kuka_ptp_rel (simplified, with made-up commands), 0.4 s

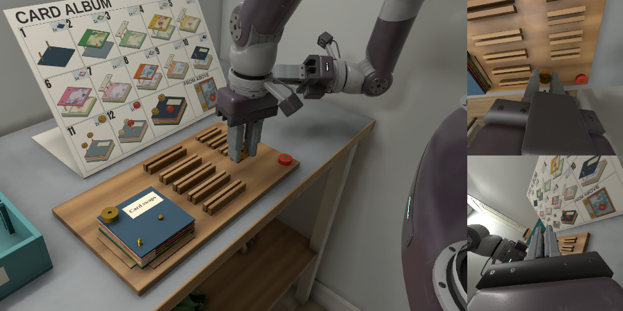R joints 32 15 79 81 -67 -88 -131, 463 -199 148, 82 57 0, 41 -59 -70, 8. L joints -33 32 30 81 -1 37 5, 427 -44 65, 1 0 -100, -47 -88 -1, 24. Torso joints 683. Base. Camera 190 455 450, 37 -72 -59, -87 -50 7

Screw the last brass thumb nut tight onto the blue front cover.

R: GRIP(8.8)
L: PTP_REL {A1 5.03, A2 -5.36, A3 1.37, A4 4.85, A5 0.06, A6 -1.17, A7 38.00}
L: GRIP(0.3)
